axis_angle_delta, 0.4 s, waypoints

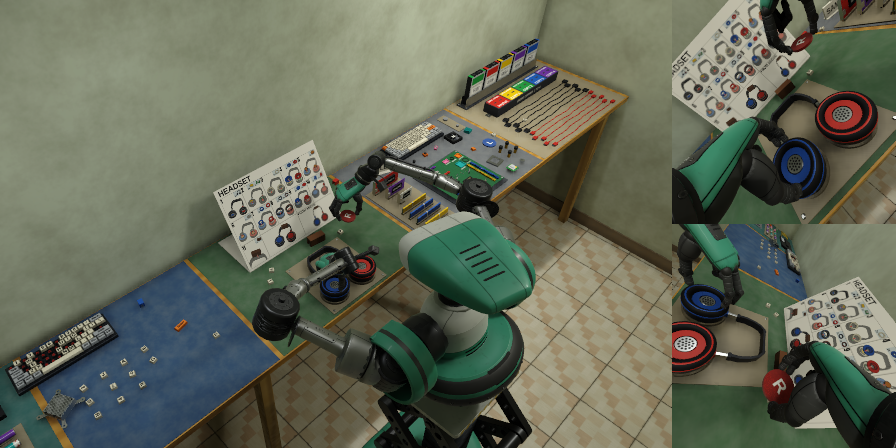R 620 -187 127, -1 -1 -100, 43 90 -1, 49, tips 15 14 124, 23 78 125, 6 78 125, -10 41 62, -21 40 56. L 473 10 73, 0 0 -100, -96 26 0, 65, tips 14 -7 124, 24 -86 126, 7 -87 125, -10 -40 66, -22 -39 59. Base. Camera -373 787 1426, 53 -49 -70, -68 -73 0

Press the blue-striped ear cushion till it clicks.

right position: 0.0 0.0 0.0; gripper: 3.4; thumb: 0.0 0.3 0.0; index: 0.0 -0.2 0.0; middle: 0.0 -0.1 0.0; ring: 0.0 0.0 0.0; little: 0.0 0.0 0.0
left position: 0.0 -0.1 -0.9; rotation: -0.07 -1.00 0.00 0.6; gripper: 6.5; thumb: 0.0 0.0 0.0; index: 0.0 0.0 0.0; middle: 0.0 0.0 0.0; ring: 0.0 0.0 0.0; little: 0.1 0.0 0.0
base: 0.0 0.0 0.0
